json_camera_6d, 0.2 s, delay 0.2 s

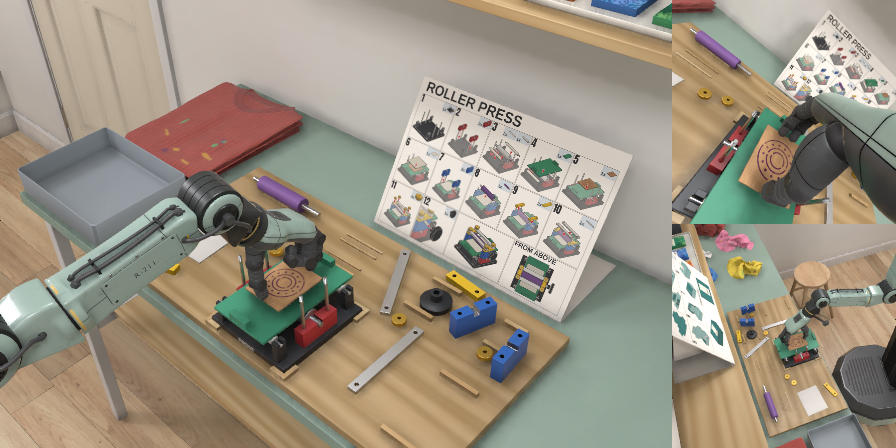R -85 82 1264, 6 77 63, 70 -48 53, 76, tips 19 8 149, 31 101 150, 8 105 150, -13 51 67. Base. Camera 965, -4 -78 -62
{"arm": {"position": [-0.085, 0.082, 1.264], "rotation": [-0.716, -0.410, 0.566, 0.696, -0.483, 0.531], "gripper": 0.076, "thumb": [0.019, 0.008, 0.149], "index": [0.031, 0.101, 0.150], "middle": [0.008, 0.105, 0.150], "ring": [-0.013, 0.051, 0.067]}, "base": [0.000, 0.000, 0.000]}

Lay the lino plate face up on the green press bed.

{"arm": {"position": [-0.085, 0.085, 1.265], "rotation": [-0.715, -0.408, 0.568, 0.697, -0.486, 0.528], "gripper": 0.061, "thumb": [0.019, 0.018, 0.149], "index": [0.031, 0.097, 0.150], "middle": [0.008, 0.101, 0.149], "ring": [-0.013, 0.051, 0.068]}, "base": [0.000, 0.000, 0.000]}
